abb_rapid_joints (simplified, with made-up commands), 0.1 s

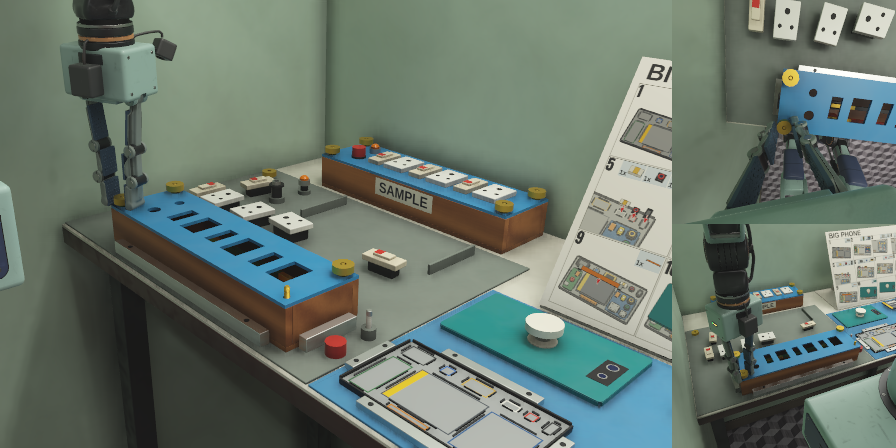R joints -70 35 -42 130 48 31 149, 333 202 878, 0 0 -100, 38 -92 0, 25. Torso joints 392. Base. Camera -69 -619 1200, 64 67 -38, 73 -68 2
MoveAbsJ [-70.2,35.3,-41.6,129.8,47.8,31.1,148.6], v10, fine, tool0;
g_MoveTo 24.9;
Set_torso [391.5];
Set_base [0.0,0.0,0.0];

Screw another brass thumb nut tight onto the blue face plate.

MoveAbsJ [-70.3,35.3,-41.7,129.8,47.8,31.1,148.8], v10, fine, tool0;
g_MoveTo 37.4;
Set_base [0.0,0.1,0.0];
